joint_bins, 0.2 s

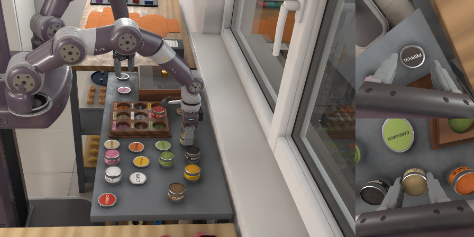R joints -7 58 11 66 0 46 7, 570 -128 38, -1 0 -100, 0 100 0, 49. L joints 35 30 27 108 0 15 -80, 338 381 35, 0 0 -100, 70 71 0, 70. Torso joints 691. Base. Camera 376 -1296 893, 11 83 -55, 99 -9 6

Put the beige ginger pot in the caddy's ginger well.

128 128 128 128 128 128 128 104 128 128 128 128 128 128 128 190 128 128 128 128
